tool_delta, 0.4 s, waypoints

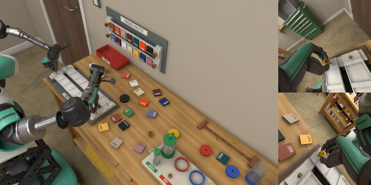R -253 968 781, -1 100 0, -43 0 -90, 16, tips 15 31 124, 24 64 125, 6 62 124, -10 43 56, -22 42 51. L -556 965 1113, -1 100 0, 82 1 -58, 17, tips 15 -31 124, 24 -63 125, 7 -63 125, -10 -43 56, -22 -42 51. Base. Camera 1042, -1 73 68, 100 1 0

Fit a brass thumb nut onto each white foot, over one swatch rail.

R500500506500500500485t502513496i498490497m500497499r500500500l500500500 L499500506500500500485t502486496i499507498m499506498r500500500l501501501 B500500500
